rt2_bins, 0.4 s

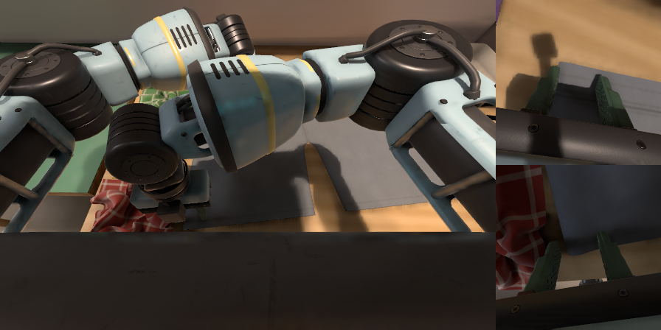R 294 119 828, -15 0 -99, 11 -99 -1, 44. L 735 43 824, 60 6 -80, 10 -100 -1, 44. Base. Head 0 62. Camera 202 0 1214, 47 0 -88, 0 -100 0

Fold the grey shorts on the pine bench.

0 128 127 119 128 128 128 153 130 130 119 128 128 128 153 128 128 128 128 128
